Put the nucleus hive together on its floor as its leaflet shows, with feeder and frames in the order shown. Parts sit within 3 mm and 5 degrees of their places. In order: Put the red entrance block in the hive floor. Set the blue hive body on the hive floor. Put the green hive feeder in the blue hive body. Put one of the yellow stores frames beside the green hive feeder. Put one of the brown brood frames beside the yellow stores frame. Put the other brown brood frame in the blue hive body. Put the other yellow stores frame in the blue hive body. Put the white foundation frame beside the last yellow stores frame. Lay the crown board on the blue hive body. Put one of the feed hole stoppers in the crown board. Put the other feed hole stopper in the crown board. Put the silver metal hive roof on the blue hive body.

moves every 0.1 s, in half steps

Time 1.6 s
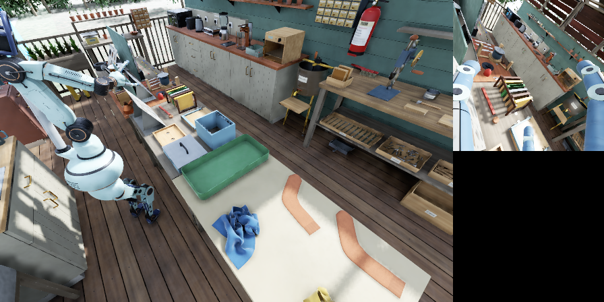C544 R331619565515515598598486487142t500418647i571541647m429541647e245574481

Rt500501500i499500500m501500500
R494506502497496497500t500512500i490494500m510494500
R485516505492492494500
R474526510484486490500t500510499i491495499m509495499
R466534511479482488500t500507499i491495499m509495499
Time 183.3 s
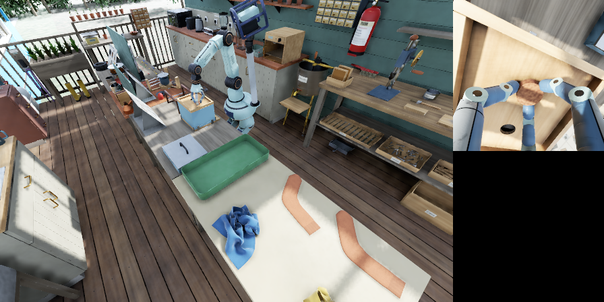C544 R432693595494599491414490449033t500476646i523513646m480512646e492597659

hold
hold
Rt500504499i494497498m505497499
Rt500501500i499500500m501500500
Rt500498500i502501500m498501500
Rt500496500i504502500m497502500
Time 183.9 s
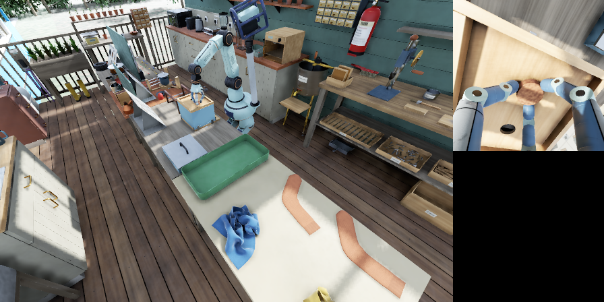C544 R432693595494599491414490449037t500475647i525514647m478513647e492597659

Rt500492500i506503500m494503500
Rt500491500
Rt500491500i501501500
hold
Rt500495501
hold
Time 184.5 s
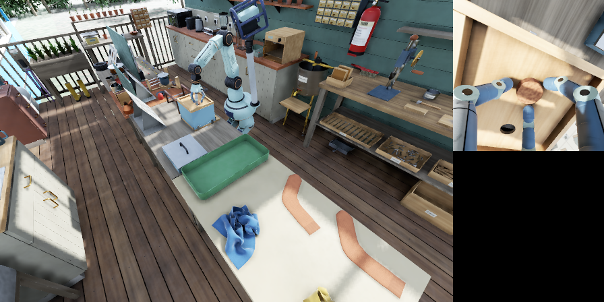C544 R432693595494599491414490449050t500466646i528516647m472516647e492597659

Rt500497501
Rt500498501
R500502500
R500490500
R501468502t500499501
R495450512t500499500i502501500m497502500
R486448528
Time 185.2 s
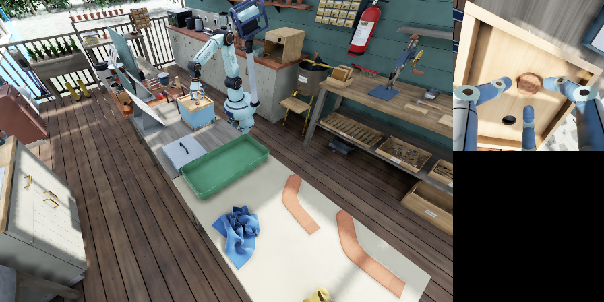C544 R432687596494599491414490449051t500464647i529516647m472516647e494596661

R473450546501498502500t500500499
R463452567501498504500
R458452579499500504500
R457452583499500504500
R455452584502498506500
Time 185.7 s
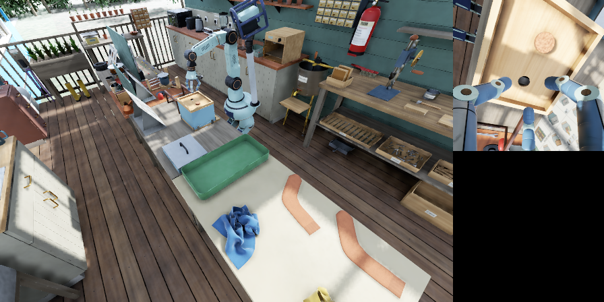C544 R422673614492599490415487449054t500464646i530517647m470518647e502595665

R453454582502498506500
R453452582502500506500
R453452584504500505500
R455452584504500505500
R455452584502498506500
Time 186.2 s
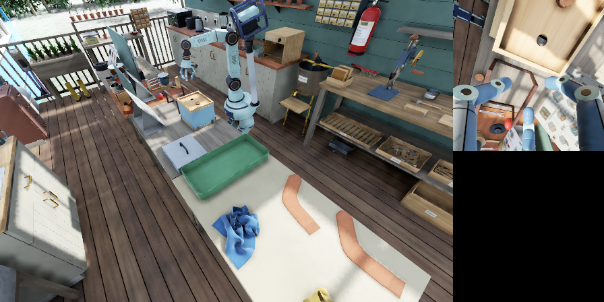C544 R412661635488599490416485448054t500464646i530517647m470518647e504596662

R455454584502498506500
R453456584502500506500
R457470589
R465496593503500503500
R479530586503498503500
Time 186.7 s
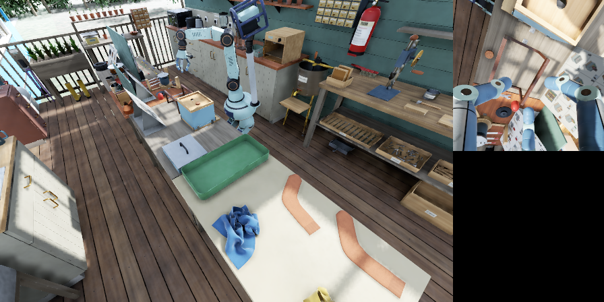C544 R400651661484598490417481447054t500464646i530517647m470518647e497596659

R498564572
R512586557502500499500
R517594547
R520596542
R520598542501500497500
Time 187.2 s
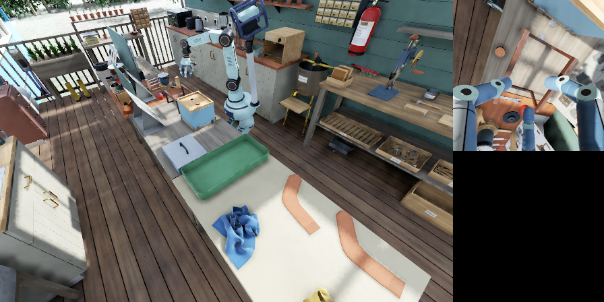C544 R402673677484598490418481446054t500464646i530517647m470518647e496597659

R520596542
R520596542
R522594541504500499500
R522594541503500497500
R519592540
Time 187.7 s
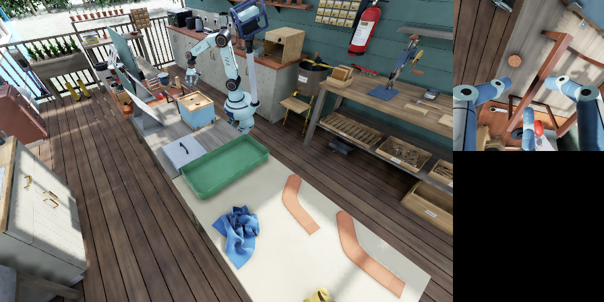C544 R408699688486599490418483445054t500464646i530517647m470518647e488597662

R517588539
R517576532502500499500
R514556525
R509536516
R504516507
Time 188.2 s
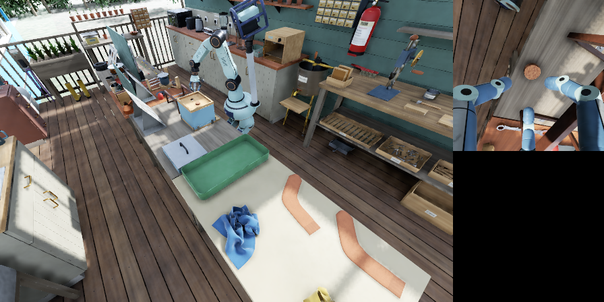C544 R412717695487599490418484445054t500464646i530517647m470518647e479600666

hold
hold
hold
R496522495
R494544489
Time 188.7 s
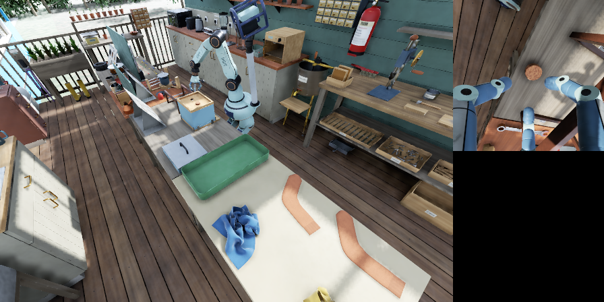C544 R412718696487599491418484445054t500464646i530517647m470518647e477600667

R489560487
R485566486500502500500
R486556488
R489542491500500500500
R492534494
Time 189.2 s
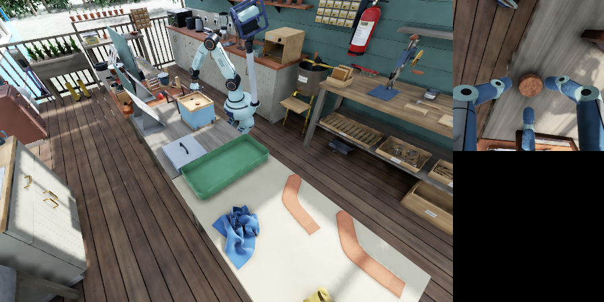C544 R409734692488599491417484446054t500464646i530517647m470518647e465605670

R492530494
R494518496
hold
hold
R503500501t500504501i495497500m505497500
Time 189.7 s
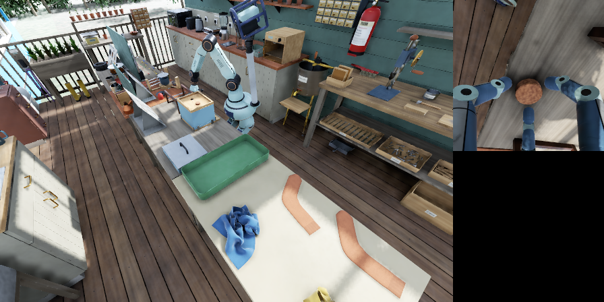C544 R408739691487599491418484446054t500464646i530517647m470518647e462607671

hold
R500500500t500504501i495497500
Rt500506500i495497500m505497500
Rt500506500i495497500m505497500
Rt500506500i495497500m505497500
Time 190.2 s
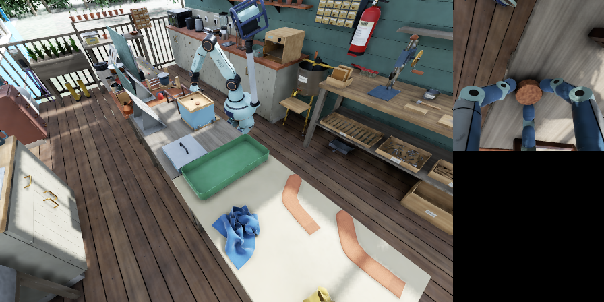C544 R408739691487599491418484446038t500472647i523513647m477514647e462607671

Rt500506500i495497500m505497500
Rt500503499i496498499m503498499
Rt500506497i492496496m507495496
Rt500509496i488493494m511493494
Rt500510496m512493494
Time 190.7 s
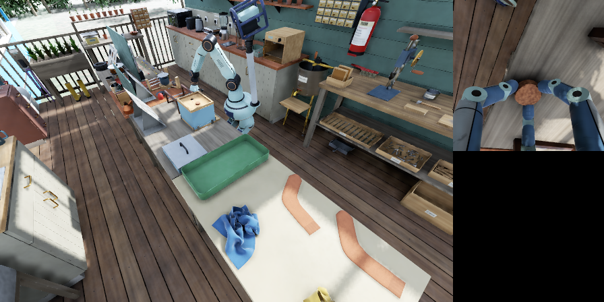C544 R408739691487599491418484446033t500475647i521512647m478512646e462607671

Rm512494495
R500496500
R506478504
R511456509
R519434513
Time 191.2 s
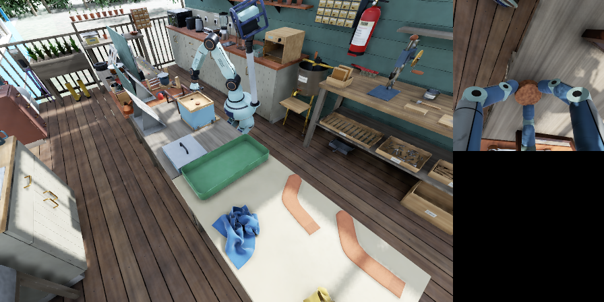C544 R410732692487599490418484446033t500475647i521512647m478513646e466604670

R521418514
R514404510501500502500
R500398500
R484400488499500504500
R470402478500500506500
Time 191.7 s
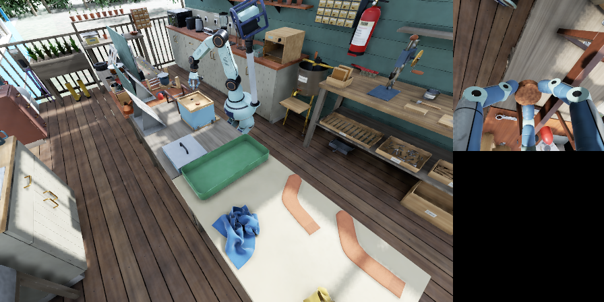C544 R410706693484598491418482446033t500475647i521512647m479513646e484598664

R466404473500500506500
R466406467500500506500
R471414455500502506500
R474424439500502506500
R483442419497502505500
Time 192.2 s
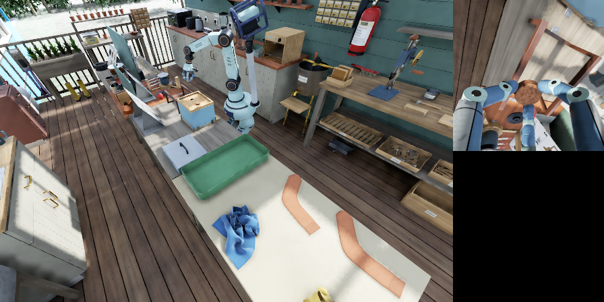C544 R402684682479597492418478447033t500475647i521512647m479513646e494597659

R493464406
R501484397494502502500
R506496395494502500500
R508500394496502499500
R508500394496502499500
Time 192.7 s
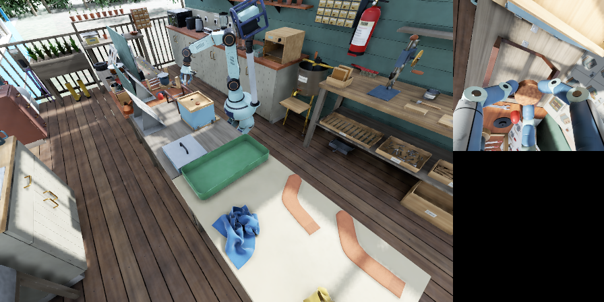C544 R402679652477597491417476449033t500475647i521512647m479513646e501596660

R508500394494502500500
R511502396493502498500
R519506395
R529510400496502495500
R543516413499502492500
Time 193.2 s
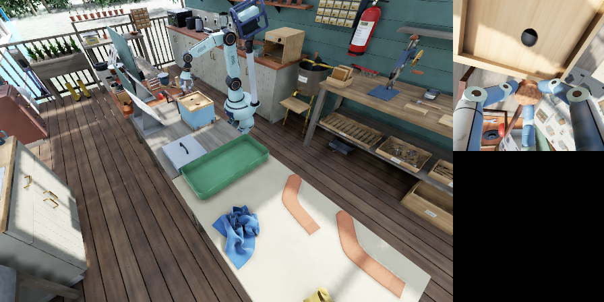C544 R407680624479597489415477452033t500475647i521512647m479513646e499596662

R555520430503502489500
R554520453503500489500
R544518473501500489500
R525512488
hold
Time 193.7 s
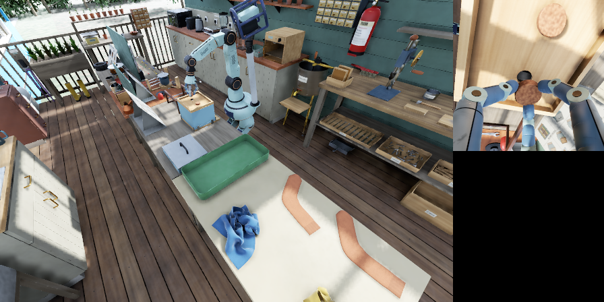C544 R418684615486599492414484452033t500475647i521512647m479513646e498596663

hold
hold
R500516500501500497500
R500532500501500496500
R498532501501500496500
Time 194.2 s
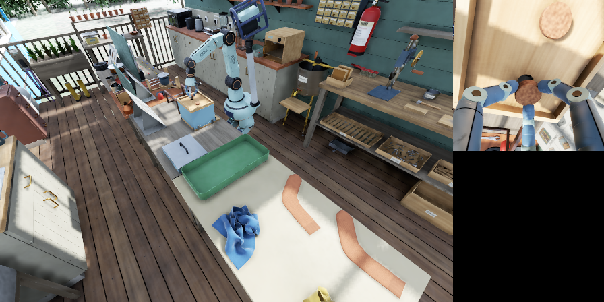C544 R417689615488599492413486452033t500475647i521512647m479513646e497596662

R500524500
R500520500
R500516500
R500508500
Ri488495494m510494496
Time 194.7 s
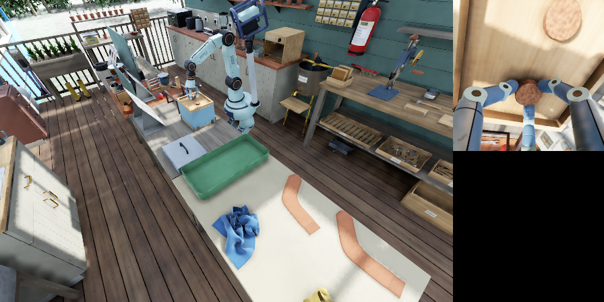C544 R418692615489599492413486452033t500475647i522512647m479513646e495596661

hold
hold
R500504500
hold
R499502498
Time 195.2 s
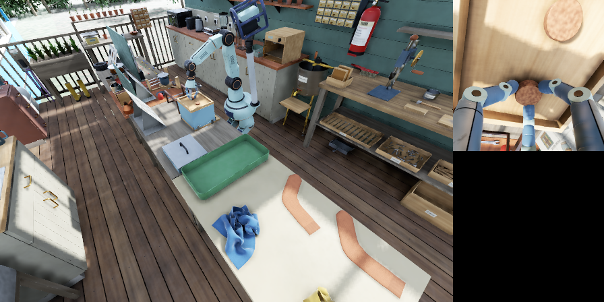C544 R418693615489599492413487452033t500475646i521512646m479513646e495596661

hold
hold
Rt500507497i491496497m508495497
Rt500502499i497498499m503498499
Rt500499500i501500500m499501500
Rt500497500i503502500m498502500
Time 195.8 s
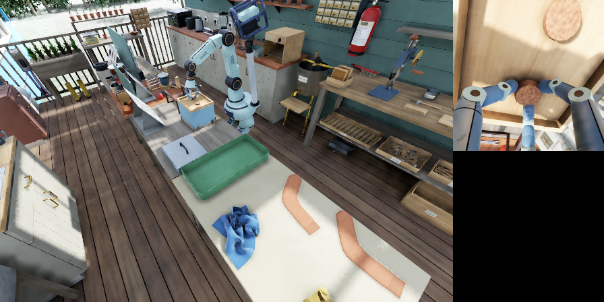C544 R418693615489599492413487452036t500474646i522513646m477513647e494596661

Rt500495500i504503500m496503500
Rt500493500i506503500m495503500
Rt500493500i504502500m496502500
hold
Rt500495501
hold
